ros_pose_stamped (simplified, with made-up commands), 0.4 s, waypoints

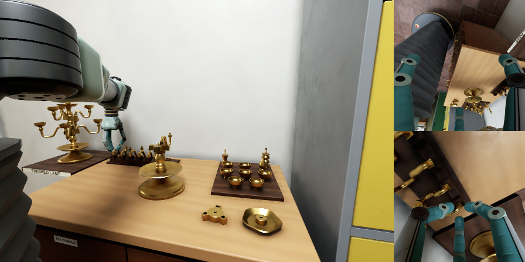R 672 -302 972, -1 5 -100, 20 98 5, 23, tips 0 -19 146, 17 9 146, -17 10 146. L 430 74 1153, -14 -28 -95, 99 4 -15, 142, tips 0 82 147, 71 -41 147, -71 -41 147. Base. Camera -272 -296 1198, 89 -42 -18, -43 -90 -2
right_pose: {position: {x: 0.6717, y: -0.3017, z: 0.9724}, orientation: {x: -0.099, y: -0.995, z: -0.024, w: 0.010}}
right_gripper: {position: 0.0228}
right_thumb: {thumb_x: 0.0000, thumb_y: -0.0195, thumb_z: 0.1463}
right_index: {index_x: 0.0169, index_y: 0.0093, index_z: 0.1464}
right_middle: {middle_x: -0.0167, middle_y: 0.0097, middle_z: 0.1465}
left_pose: {position: {x: 0.4297, y: 0.0738, z: 1.1526}, orientation: {x: 0.676, y: 0.720, z: -0.150, w: 0.046}}
left_gripper: {position: 0.1421}
left_thumb: {thumb_x: 0.0000, thumb_y: 0.0820, thumb_z: 0.1466}
left_index: {index_x: 0.0711, index_y: -0.0410, index_z: 0.1465}
left_middle: {middle_x: -0.0711, middle_y: -0.0410, middle_z: 0.1465}
base: {forward: 0.0000, left: 0.0000, turn_left: 0.000}

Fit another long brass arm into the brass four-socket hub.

right_pose: {position: {x: 0.6710, y: -0.3026, z: 0.9573}, orientation: {x: -0.096, y: -0.995, z: -0.024, w: 0.009}}
right_gripper: {position: 0.0122}
right_thumb: {thumb_x: 0.0000, thumb_y: -0.0137, thumb_z: 0.1463}
right_index: {index_x: 0.0117, index_y: 0.0066, index_z: 0.1464}
right_middle: {middle_x: -0.0116, middle_y: 0.0065, middle_z: 0.1465}
left_pose: {position: {x: 0.4299, y: 0.0742, z: 1.1526}, orientation: {x: 0.676, y: 0.720, z: -0.150, w: 0.046}}
base: {forward: 0.0002, left: 0.0000, turn_left: 0.000}
